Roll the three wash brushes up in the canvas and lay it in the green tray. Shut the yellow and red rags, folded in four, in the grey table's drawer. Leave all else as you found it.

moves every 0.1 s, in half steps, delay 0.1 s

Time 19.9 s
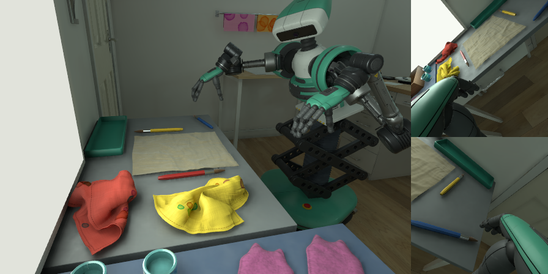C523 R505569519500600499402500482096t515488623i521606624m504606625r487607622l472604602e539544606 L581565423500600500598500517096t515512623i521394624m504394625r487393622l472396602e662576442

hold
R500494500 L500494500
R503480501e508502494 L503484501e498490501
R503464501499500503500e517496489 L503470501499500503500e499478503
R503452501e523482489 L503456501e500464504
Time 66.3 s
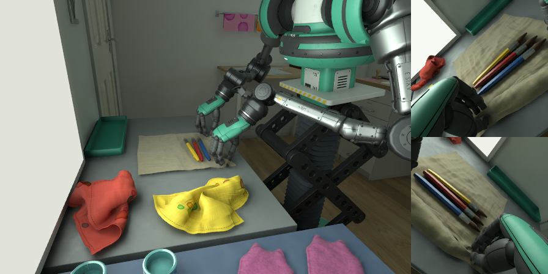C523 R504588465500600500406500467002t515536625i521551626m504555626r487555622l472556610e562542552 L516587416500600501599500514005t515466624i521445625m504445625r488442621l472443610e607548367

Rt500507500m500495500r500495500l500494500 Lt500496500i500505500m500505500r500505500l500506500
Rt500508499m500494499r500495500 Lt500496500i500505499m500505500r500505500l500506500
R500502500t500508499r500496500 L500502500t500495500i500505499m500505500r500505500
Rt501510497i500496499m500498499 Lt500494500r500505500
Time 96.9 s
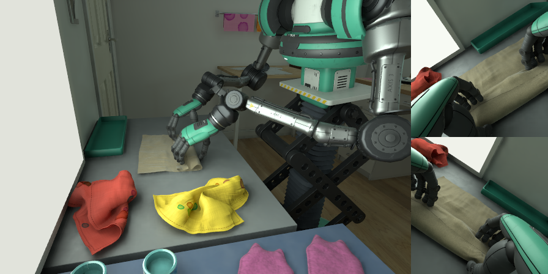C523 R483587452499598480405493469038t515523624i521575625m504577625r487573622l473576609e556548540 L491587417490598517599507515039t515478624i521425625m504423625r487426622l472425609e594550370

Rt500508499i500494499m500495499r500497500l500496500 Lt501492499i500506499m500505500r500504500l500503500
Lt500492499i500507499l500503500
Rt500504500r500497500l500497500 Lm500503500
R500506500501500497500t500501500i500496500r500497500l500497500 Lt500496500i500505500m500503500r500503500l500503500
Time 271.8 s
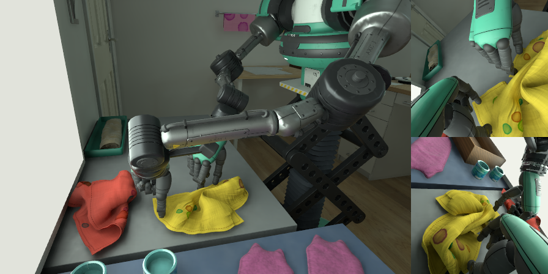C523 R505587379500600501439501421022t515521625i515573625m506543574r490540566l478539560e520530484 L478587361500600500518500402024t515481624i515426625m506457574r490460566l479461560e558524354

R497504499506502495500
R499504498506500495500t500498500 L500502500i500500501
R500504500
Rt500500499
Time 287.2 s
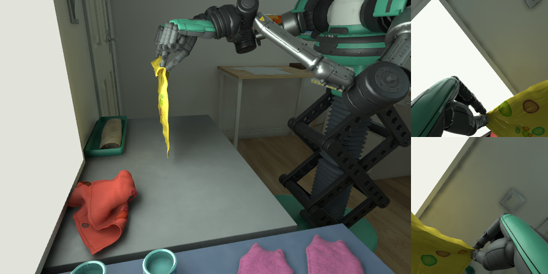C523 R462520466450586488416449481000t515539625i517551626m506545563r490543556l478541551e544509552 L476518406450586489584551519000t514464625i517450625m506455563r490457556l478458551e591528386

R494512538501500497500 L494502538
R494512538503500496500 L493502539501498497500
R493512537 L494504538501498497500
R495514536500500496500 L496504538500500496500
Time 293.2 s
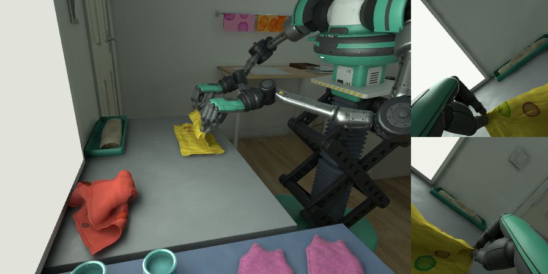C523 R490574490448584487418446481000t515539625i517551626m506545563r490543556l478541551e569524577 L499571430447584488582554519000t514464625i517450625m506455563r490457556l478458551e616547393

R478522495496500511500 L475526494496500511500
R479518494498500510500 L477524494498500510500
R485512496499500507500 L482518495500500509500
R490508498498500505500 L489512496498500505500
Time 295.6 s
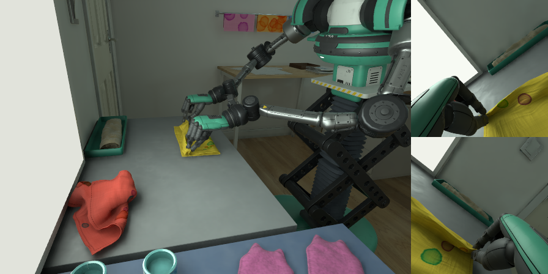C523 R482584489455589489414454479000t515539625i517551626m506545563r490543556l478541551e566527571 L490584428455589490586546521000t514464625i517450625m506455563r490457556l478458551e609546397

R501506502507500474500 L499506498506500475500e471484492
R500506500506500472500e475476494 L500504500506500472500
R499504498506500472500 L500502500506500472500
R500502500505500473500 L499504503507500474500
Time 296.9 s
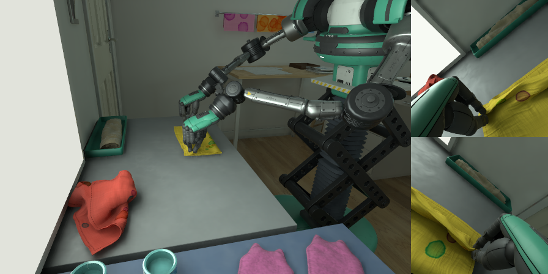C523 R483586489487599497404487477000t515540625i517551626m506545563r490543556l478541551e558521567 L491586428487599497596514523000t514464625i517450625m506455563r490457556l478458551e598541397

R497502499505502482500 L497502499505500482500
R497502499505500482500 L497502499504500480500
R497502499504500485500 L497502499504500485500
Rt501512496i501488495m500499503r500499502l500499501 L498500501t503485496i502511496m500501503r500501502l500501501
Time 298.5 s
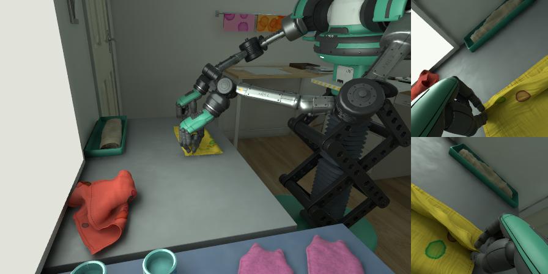C523 R483587489500600500403500477000t515536625i516557625m506543574r490540566l479539559e555520564 L491587428499600500597501523000t515462624i516443625m506456573r490460565l479461559e594538399

Li499499501r500500501
R500502500 Lt500500499
Rt500498500i499502500 Lt500499499
R499502498t500497500i499503500
R496502497i499504500 L497502499t500502500i500499499
R495500498t501495499i499506500
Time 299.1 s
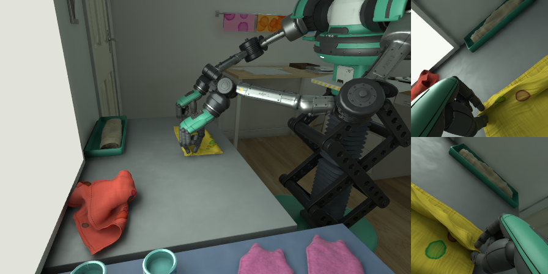C523 R483587489500600500403500477001t515535624i516558625m506543574r490540566l479539559e555520563 L491587428499600500597501523000t515464624i516442626m506456574r490460566l478461559e593538399

R493500499t501495499 L496502500i500497500
R493500499t501493499i499507500 L495502498t500502500
R495500498t500493500i499507500 Lt500504500i499495500
R495500498t500493500i499508500 L497502499i499494500
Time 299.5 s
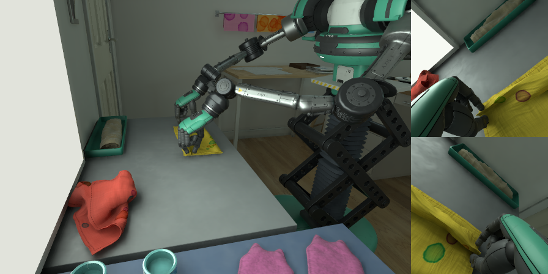C523 R481587489500600500403500477010t515529623i515564625m506543574r490540566l479539559e554520563 L490587428499600500597501523002t515466624i516442625m506456574r490460566l478461559e593538400

R493500499t500496501i500509500 L496500500i499494500
R493502499t500497501 L496500500t501504501i499493501
R495502498t500496501i500508500 L496500500t501506501i499492501
R495502498 L496500500
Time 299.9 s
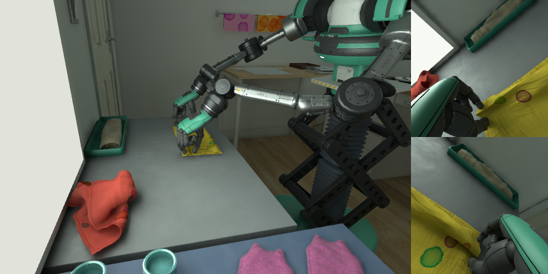C523 R480587488500600500403500477021t515523624i515574625m506543574r490540566l479539559e554520562 L489587428499600500597501523010t515470624i515435625m506456574r490460566l478461559e592538400

R495502498t500494500i500506500 L495502498t500506500i499494500
R493502499 Lt500505500
Rt501496500i500499500 L497502499499500498500
R497500499t501505500i501497500 Lt500503500i500501500
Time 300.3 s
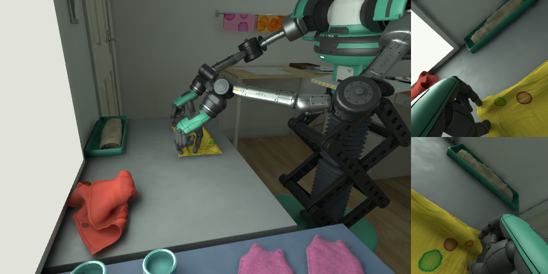C523 R479587488500600500403500477028t515518624i515579625m506543574r490540566l479539559e553520561 L488587427499600500597500523017t515475624i514429625m506456574r490460566l478461559e591537401

Rt501512499i501491500m500500498r500501498l500500498 Lt500496499i501504499
Rt501517497i501487498m500500497r500500497 Lt501489498i502510498m500500497r500500498l501500498
Rt501515497i501487498m500500497l501500497 Lt501484497i502514497r500500497
Rt500508499i500493499m500500497r500500497 Lt501487497m500500497l501499497
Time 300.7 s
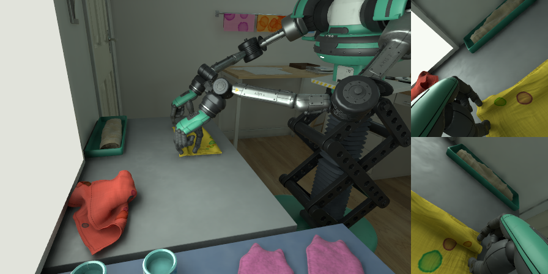C523 R479588488500600500403500477011t516530623i516568624m506543572r490540564l479539558e553520561 L488587427500600500597500523009t515470623i516435624m507456573r490460565l479461558e591537401

Rt500501501i500500501m500500497r500500497l501501498 Lt501491498i501507498m500500497r500500497
Rt499498501m500500497r500500497l500500498 Lt500498500i500501500m500500497r500500497l501500498
Rm500500497r500500497l500500498 Lt500501501i500498501m500500497l500500498
Rt499498501i499501501m500501498r500501498l500501498 Lt499503501i499497501m500500497r500500497l500500498
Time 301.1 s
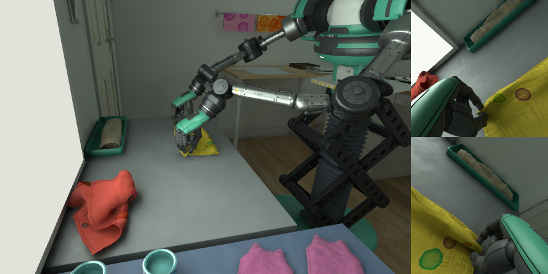C523 R479588488500600500403500477006t516534623i516566624m507543568r490540561l479540555e553520561 L488587427500600500597500523000t516461622i517442623m507456569r490460561l479460556e591537401

Rt500499501m500501500r500501500l500501500 Li499497501
R500496500t500498501i499502500m500500501 L500496500t499504501i499497501r500499499
R501490502t500492501i500505500m500499503r500500503l500500502 L500490500t500508502i499494502m500500502r500500502l500500502
R501480502t500487501i500507500m500499504r500500504l500500503 L499478498t500513502i499490502m500500505r499499505l500501504
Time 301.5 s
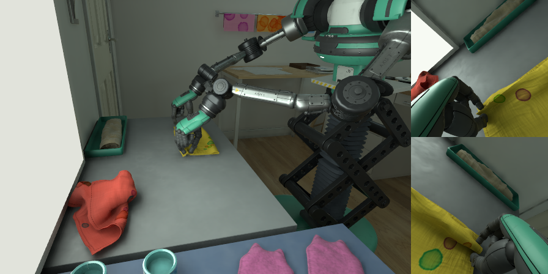C523 R479587488500600500403500477008t515532624i515567625m507544568r490541560l479541554e553520561 L488587427500600500597500523002t515464623i516439624m507456567r491460559l479460554e591537401

R499468503t500487501i500507501m500499504 L501466497t500509501i499493501m500500504l500501503
R500458504t500492500m500500505 L503458496t500507500i500495500r500500504l500500502
R503454505i500502500r500500502l500500502 L505456496t500507500i500494500m499500502r500500502l500500502
R504456507 L505456493r500500502
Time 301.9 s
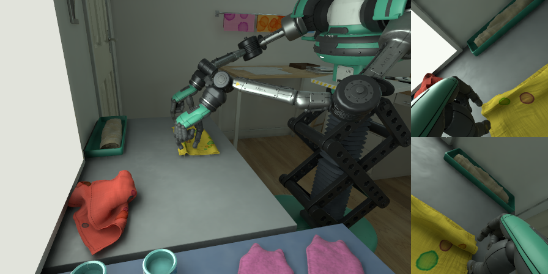C523 R479580489499600500403499478025t515519625i515575626m507543573r490541564l478541557e553517563 L489580427500600500597500523017t515475624i515431625m507456571r490459565l478461558e591536399

R503458510 L507458492m500500502r500500501
R504466507l500499501 L505464493m500500502
R504478507 L505476496
R502488504 L503488496
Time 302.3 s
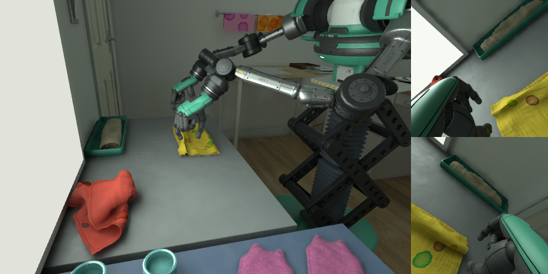C523 R479572490499600500403499477025t515519624i515575625m507543574r490541566l478540559e553515566 L490572425500600500597500523024t515480624i515426626m506456573r490459566l478461559e591535397

hold
R500498500 L500498500
hold
Rt500501500 Lt500499500i500501500
R500502500t500505500i500496500 L499502503t500495500i500506500
R498506496 L497506504
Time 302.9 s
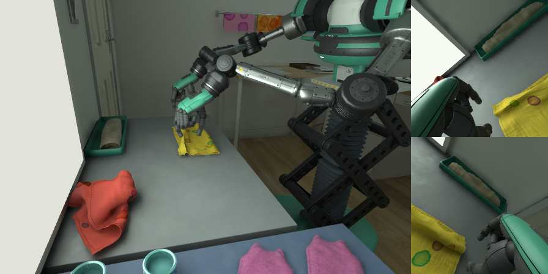C523 R479571491500600500403500477025t515519624i515575625m507543574r490541566l478539559e553514566 L490571425500600500597500523024t515480624i515426626m506456574r490459566l478461559e591535397

R496514493t500504500i500496500 L495514504t500495500i500506500
R495522489 L492524506i500504499
R495528489t500506499i500493499m500500498r500500499l501500499 L491530509t500493499i500508498m500500499r500500499l501500499
R494530487t500501500i500499500m499500500r500500501l501500500 L489530510t500499500i500503500m500500501r500501500l501500500
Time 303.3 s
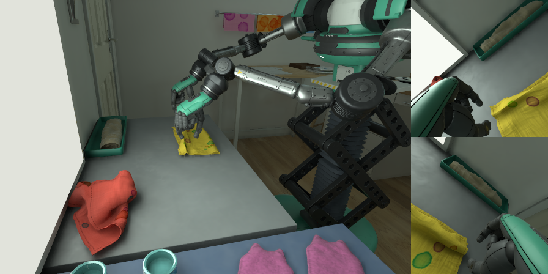C523 R478576489500600500403500477017t515524624i515570625m507543574r490541565l478539559e553516564 L488576427500600500597500523013t515474624i515434625m506456574r490459566l478461559e590535399

R495532489499500498500t500506499i500494499m500500499r500500499l501500499 L490532507t500495499i500506499m500500499r500500499l501500499
R496532491t500498501i500502501m500500501r500500501l500500501e495506485 L494532505501500502500t500502501i500497501m500500501r500500501l500500501
R497532495 L497532504
R498532496 L499532503
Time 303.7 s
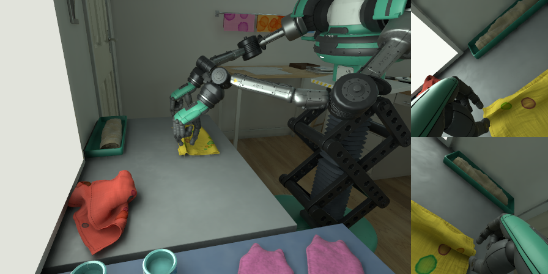C523 R477583487501600500403501477015t515526624i515569626m506543574r490541566l479539559e552518560 L487582428500600500597500523012t515472625i516435625m506457574r490460566l479461559e590536401

R500528500 L499526503t500501500
R500518500 L500518500
R500508500 L500508500
hold
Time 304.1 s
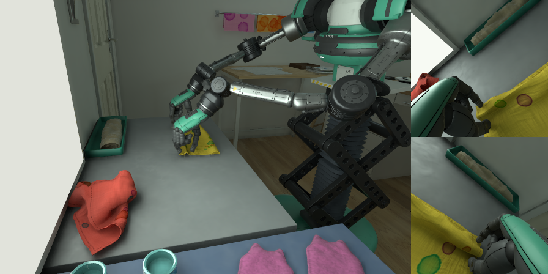C523 R477587487501600500403501477016t515525625i515569626m506543574r490541566l479539560e552520559 L486587428500600500597500523013t515473625i516434626m506456574r490460566l479461560e590537402

hold
R501500502t500502500i500498500 Lt500498500i500501500
Rt500507500i500494500 Lt500494500i500505500
hold
Rt500506500i500493500 Lt500495500i500505500
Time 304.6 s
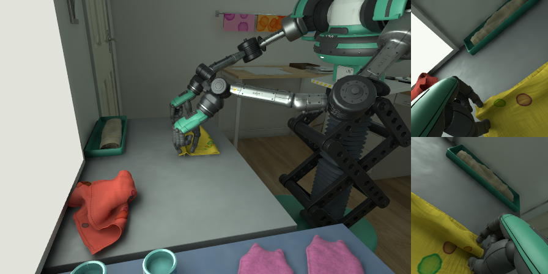C523 R477587487501600500403500477011t515528625i516566626m506543574r490541566l479539560e552520559 L487587428500600500597500523009t515470625i516436626m506457574r490460566l479461560e590537402

Rt500506500i500493500 Lt500495500i500506500
Rt500506500i501493500 Lt500495500
Rt500506499i501493499 Lt500495500i501506500
Rt500506499i501493499 Lt500495500i501506500
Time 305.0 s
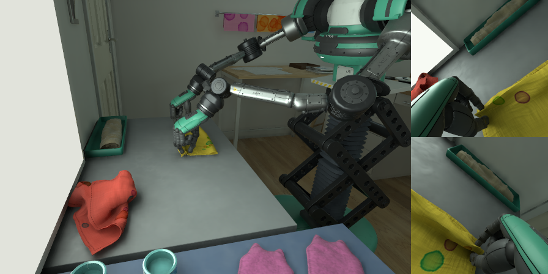C523 R477587487501600500403500477001t515535625i516558626m506543574r490541566l479539560e552520559 L487587428500600500597500523001t515465625i516442626m506457574r490460566l479461560e590537402

Rt500506500i501494500 Lt500494500i501506500
Lt500493500i501507499
Rt500506500i501493499 Lt500492499i501508498
Rt500509499i501492498 Lt500492499i501508498
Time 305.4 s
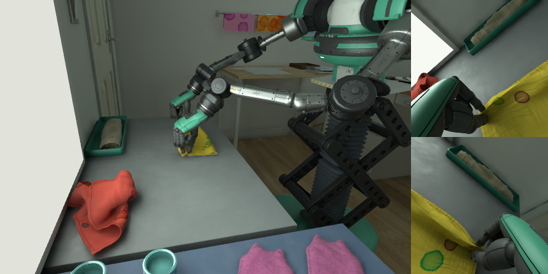C523 R477587487500600500403500477000t515538626i517555627m506543574r490541566l479539560e552520559 L487586428500600500597500523000t515462626i516445627m506457574r490460566l479461560e590537402

Rt500507498i500493498 Lt500491497i501509497m500500499r500500499
Rt501512496i501489497m500500499r500500499l500500499 Lt501487495i502513495m500500497r500500497l500499498
Rt501516494i502485495m500500497r500500497l500500497 Lt502483494i503517494l501500497
Rt502517494i503484494l501500497 Lm500500497r500500497
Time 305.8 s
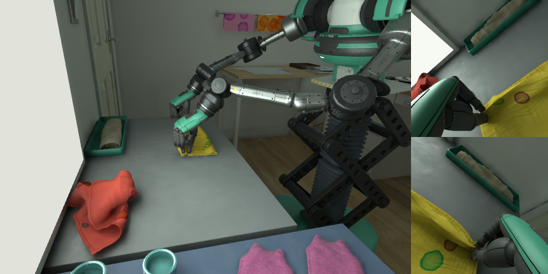C523 R477587487500600500403500477000t514538626i516554626m506543574r490541566l479540559e552520559 L487587428500600500597500523000t515462626i516445626m506456573r490460565l478461559e590537402

Rt502517494m500500497r500500497 Lm500500497r500500497l501499497
Rm500500497r499500497l501501498 Lm500500497r500500497l501500498
Rm500500497l500500498 Lt501483494m500500497r500500497l500500498
Rm500500497r500500497l500500498 Lm500500497r500500497l500500498
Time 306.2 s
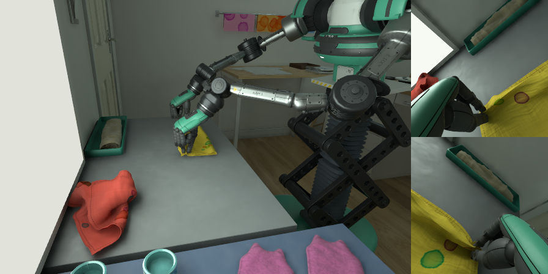C523 R477587487500600500403500477000t515538626i517554626m506543570r490541562l479540556e552520559 L487587428500600500597500523000t515462626i517446626m506456569r490460561l479460555e590537402

R500498500m500500497r500500497l500500498 L500500500m500500497l500500498
R502496499501500502500m500500497l500501498 L502496499m500500497r500499497l500499498
R504488500m500500497r500501497l500501498 L504488500m500500497l500499498
R510482502499498503500m500500497l500501498 L507480501499500503500
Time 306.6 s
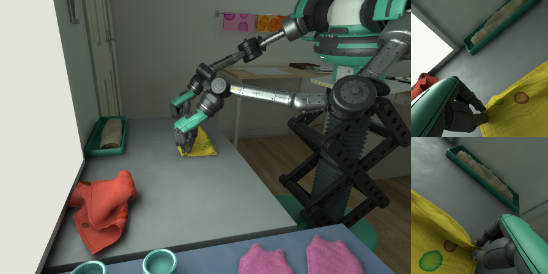C523 R478586487500600500403500477000t515539625i517554626m507543566r490540559l479540553e552520560 L487586428500600500597500523000t515462626i517446626m506456565r490459558l479460553e591537402

R510476502498498505500m500501498l500501498 L510474502498500505500m500499498r499499499l500499499
R512476501r500501499 L510474502l500499499e508498485
R510476502500500504500m500501499 L510474502499500503500m500499499
R510476502m500501499r499501499 L507474501499500503500r500499499
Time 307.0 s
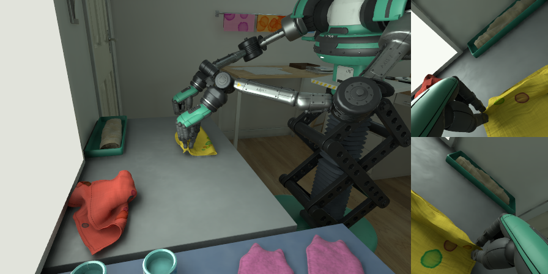C523 R480581487497600499403496477000t515539625i517554626m506544563r490542557l478542551e554518563 L489580428497600499597503523000t515462626i517446626m506455563r490458557l478458551e592537399

R510482502499500503500r499501499 L507480501499500503500
R507486501 L504484500r500499499
L503492501
R501496502
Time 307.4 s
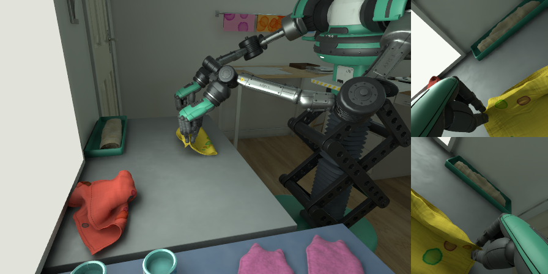C523 R481578487495600499403495477000t515539625i517554626m506545563r490543556l478542551e554518565 L490577428495600499597505523000t515462626i517446626m506455563r490458556l478458551e593537398

hold
L500498500
hold
hold
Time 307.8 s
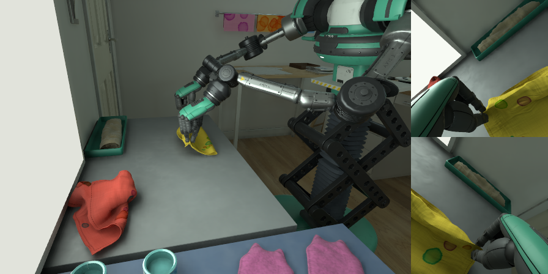C523 R481578488495600499403495477000t515539625i517554626m506545563r490543556l478542551e554518565 L490577428495600499597505523000t515462626i517446626m506455563r490457556l478458551e593537398

hold
R497502499 L497502499
R492506497 L496506500
R485510496 L490512498
R480512496501500497500 L488516497501500497500
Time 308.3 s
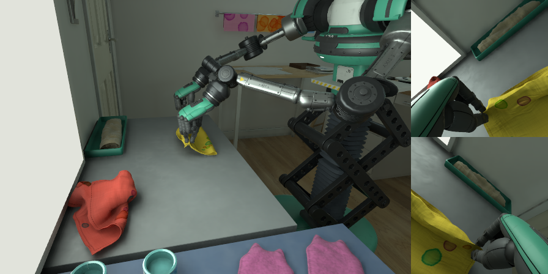C523 R479580487496600499403496477000t515539625i517554626m506545563r490543556l478542551e554518564 L488579428496600499597504523000t515462626i517446626m506455563r490457556l478458551e592537399

R480516496 L489520496
R485520496501500497500 L492522497501500497500
R493526499 L496526500501500497500
R498524501501500497500 L500524500502500495500
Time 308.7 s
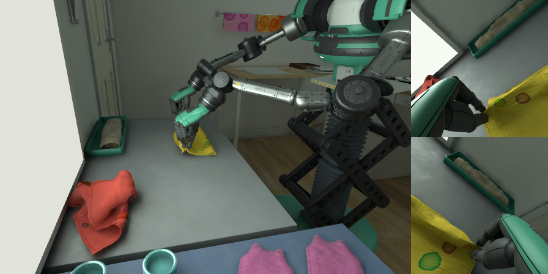C523 R476584487498600500403498477000t515539625i517554626m506545563r490543556l478542551e552519560 L487583428498600500597502523000t515462626i517446626m506455563r490457556l478458551e591537401

R502520499 L503520501
R500512500 L500512500
hold
hold
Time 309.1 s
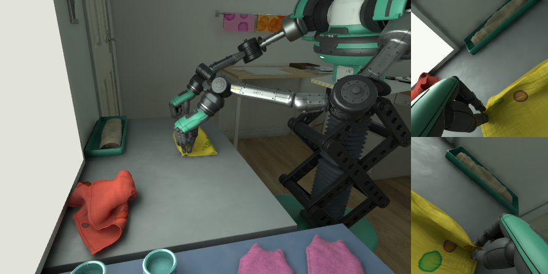C523 R476587487498600500403499477000t515539625i517554626m506545563r490543556l478542551e553520559 L487586428500600500597500523000t515462626i517446626m506455563r490457556l478458551e590537402

R502500499
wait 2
R500500500 L502502499
R500502500
R500504500 L500502500
hold
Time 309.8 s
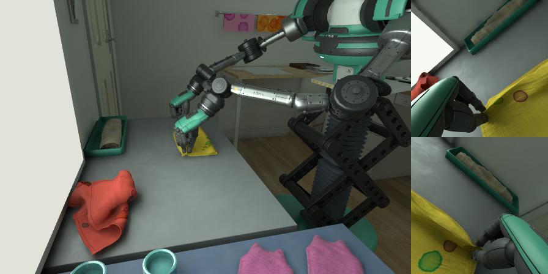C523 R476587487498600500403498477000t515539625i517554626m506545563r490543556l478542551e553521559 L487586428500600500597500523000t515462626i517446626m506455563r490457556l478458551e591537402

R500500500t501512496i501489496m500499503r500500502l500499501 Lt501488496i501512496m500501503r500501502l500501501
Rt501504498i500497498m500499506r500499503l501497503 L500500500t500496498i499503498m500501506r500502506l500501503
R500498500t500498499i499503499m500498508r500498508l501498507 Lt500501499i499497499m500503509l501503506
Rt500497499i499503499m500499508r500499505 Lt500502499i499497499m500501508l501502507
Rt501497499i499503499m500500506l500500505 Lt501502499i500497499m500500506r500500502
